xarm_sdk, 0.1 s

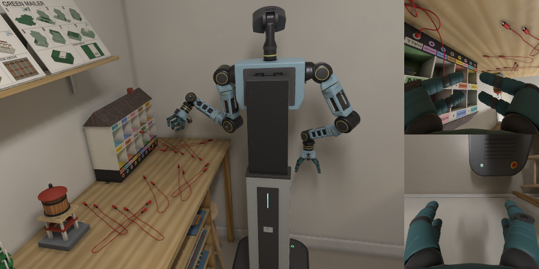R 265 -200 727, 0 0 -100, 0 100 0, 112, tips 19 -66 131, 19 66 131, -19 66 131, -19 -66 131. L 100 576 1031, -58 47 -67, -63 -78 -1, 22, tips 19 19 109, 19 -19 109, -19 -19 109, -19 19 109. Base. Camera -1554 -120 1681, 89 27 -36, 26 -96 -8
right.set_servo_cartesian([264.7, -199.8, 727.3, -179.9, -0.1, -180.0])
right.set_gripper_position(850)
right.move_thumb(18.6, -65.9, 131.1)
right.move_index(18.6, 65.7, 131.2)
right.move_middle(-18.6, 65.7, 131.2)
right.move_ring(-18.6, -65.7, 131.2)
left.set_servo_cartesian([100.5, 576.0, 1030.9, -179.2, 48.2, -38.1])
left.set_gripper_position(164)
left.move_thumb(18.5, 18.8, 109.1)
left.move_index(18.6, -19.0, 109.3)
left.move_middle(-18.6, -18.7, 109.5)
left.move_ring(-18.6, 18.7, 109.1)
base.move(0.0, 0.0, 0.0)

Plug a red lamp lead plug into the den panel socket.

right.set_servo_cartesian([264.7, -199.8, 727.2, -179.9, 0.0, -180.0])
left.set_servo_cartesian([112.3, 555.6, 1011.5, -179.5, 47.8, -25.9])
left.set_gripper_position(161)
left.move_thumb(18.5, 18.8, 109.0)
left.move_index(18.6, -19.0, 109.2)
left.move_middle(-18.6, -18.1, 109.2)
left.move_ring(-18.6, 17.9, 109.1)
